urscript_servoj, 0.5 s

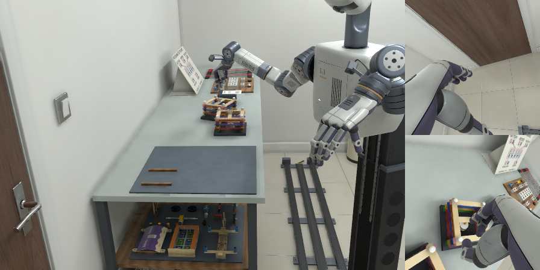R joints -26 57 71 79 29 -86 29, 213 -848 212, 0 0 -100, 14 -99 0, 23, tips 18 29 117, 16 81 129, 5 54 106, -11 41 93, -20 36 76. L joints 66 106 -40 133 94 -74 33, 374 388 368, 0 0 -100, -100 0 0, 96, tips 15 12 123, 21 -106 124, 4 -106 125, -13 -107 122, -28 -104 102. Torso joints 746. Base. Camera 898 1110 761, -26 -89 -37, -95 30 -6
servoj([-0.4536, 0.9927, 1.2327, 1.3826, 0.5086, -1.4955, 0.5096]) # right
rq_move(193) # right
set_thumb([0.018, 0.029, 0.117]) # right
set_index([0.016, 0.081, 0.129]) # right
set_middle([0.005, 0.054, 0.106]) # right
set_ring([-0.011, 0.041, 0.093]) # right
set_little([-0.020, 0.036, 0.076]) # right
servoj([1.1571, 1.8489, -0.6988, 2.3222, 1.6362, -1.2830, 0.5832]) # left
rq_move(0) # left
set_thumb([0.015, 0.012, 0.123]) # left
set_index([0.021, -0.106, 0.124]) # left
set_middle([0.004, -0.106, 0.125]) # left
set_ring([-0.013, -0.107, 0.122]) # left
set_little([-0.028, -0.104, 0.102]) # left
set_torso([0.746])
set_base([0.000, 0.000, 0.0000])

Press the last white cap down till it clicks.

rq_move(0) # right
set_thumb([0.015, -0.012, 0.123]) # right
set_index([0.021, 0.105, 0.124]) # right
set_middle([0.004, 0.107, 0.125]) # right
set_ring([-0.012, 0.107, 0.122]) # right
set_little([-0.028, 0.102, 0.103]) # right
set_base([0.000, 0.000, 0.0001])
